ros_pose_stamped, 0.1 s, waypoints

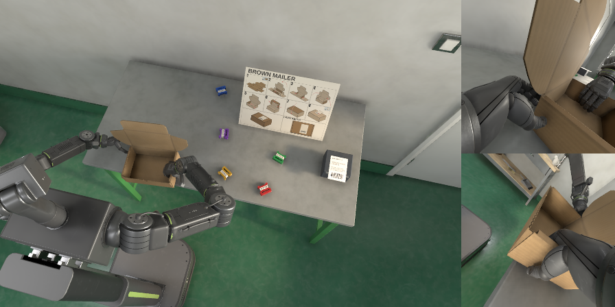R 411 -124 799, 0 -2 -100, 4 100 -2, 18, tips 13 22 105, 18 53 105, 3 53 105, -10 53 102, -23 55 92. L 486 98 837, -34 -82 -46, -91 40 -5, 27, tips 6 -19 104, 17 -58 105, 3 -58 105, -11 -53 102, -23 -55 92. Base. Camera -38 -548 2237, 39 12 -91, 24 -97 -3
right_pose: {position: {x: 0.4115, y: -0.1237, z: 0.7993}, orientation: {x: 0.019, y: 1.000, z: -0.009, w: 0.002}}
right_gripper: {position: 0.0181}
right_thumb: {thumb_x: 0.0130, thumb_y: 0.0224, thumb_z: 0.1052}
right_index: {index_x: 0.0179, index_y: 0.0529, index_z: 0.1054}
right_middle: {middle_x: 0.0035, middle_y: 0.0532, middle_z: 0.1053}
right_ring: {ring_x: -0.0103, ring_y: 0.0535, ring_z: 0.1020}
right_little: {little_x: -0.0229, little_y: 0.0552, little_z: 0.0915}
left_pose: {position: {x: 0.4863, y: 0.0975, z: 0.8374}, orientation: {x: 0.457, y: -0.724, z: 0.300, w: 0.422}}
left_gripper: {position: 0.0265}
left_thumb: {thumb_x: 0.0061, thumb_y: -0.0191, thumb_z: 0.1040}
left_index: {index_x: 0.0173, index_y: -0.0584, index_z: 0.1053}
left_middle: {middle_x: 0.0033, middle_y: -0.0580, middle_z: 0.1051}
left_ring: {ring_x: -0.0107, ring_y: -0.0530, ring_z: 0.1019}
left_little: {little_x: -0.0234, little_y: -0.0553, little_z: 0.0922}
base: {forward: 0.0000, left: 0.0000, turn_left: 0.000}

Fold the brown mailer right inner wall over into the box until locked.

right_pose: {position: {x: 0.4127, y: -0.1216, z: 0.7988}, orientation: {x: 0.019, y: 1.000, z: -0.019, w: 0.002}}
right_gripper: {position: 0.0018}
right_thumb: {thumb_x: 0.0131, thumb_y: 0.0275, thumb_z: 0.1042}
right_index: {index_x: 0.0179, index_y: 0.0489, index_z: 0.1054}
right_middle: {middle_x: 0.0035, middle_y: 0.0492, middle_z: 0.1053}
right_ring: {ring_x: -0.0103, ring_y: 0.0495, ring_z: 0.1020}
right_little: {little_x: -0.0229, little_y: 0.0523, little_z: 0.0915}
left_pose: {position: {x: 0.4852, y: 0.0946, z: 0.8364}, orientation: {x: 0.456, y: -0.722, z: 0.301, w: 0.425}}
left_gripper: {position: 0.0237}
left_thumb: {thumb_x: 0.0129, thumb_y: -0.0216, thumb_z: 0.1046}
left_index: {index_x: 0.0175, index_y: -0.0578, index_z: 0.1047}
left_middle: {middle_x: 0.0033, middle_y: -0.0589, middle_z: 0.1046}
left_ring: {ring_x: -0.0107, ring_y: -0.0526, ring_z: 0.1019}
left_little: {little_x: -0.0233, little_y: -0.0556, little_z: 0.0921}
base: {forward: 0.0005, left: 0.0000, turn_left: 0.000}
